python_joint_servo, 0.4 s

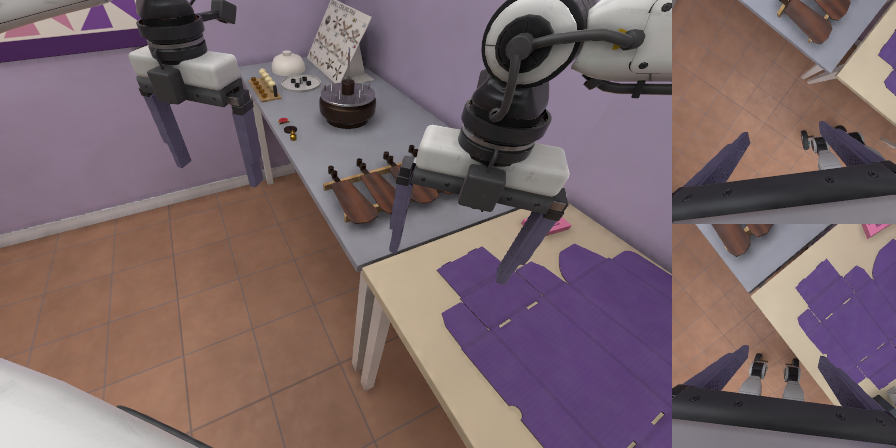R joints 117 12 -109 90 -63 78 -109, 440 -13 246, 0 0 -100, 0 -100 0, 128. L joints 116 61 -104 95 103 -98 33, 461 355 279, 0 0 -100, 0 -100 0, 128. Torso joints 380. Base. Camera 145 30 570, 65 25 -71, 36 -93 0
right.servo_j([2.044, 0.209, -1.909, 1.575, -1.099, 1.361, -1.904])
right.gripper.move(0.128)
left.servo_j([2.026, 1.061, -1.818, 1.656, 1.802, -1.705, 0.584])
left.gripper.move(0.128)
torso.move(0.380)
base.move(0.000, 0.000, 0.000)

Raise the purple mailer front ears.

right.servo_j([2.044, 0.210, -1.909, 1.577, -1.100, 1.360, -1.904])
left.servo_j([2.026, 1.061, -1.818, 1.659, 1.801, -1.704, 0.586])
base.move(0.043, -0.005, -0.240)
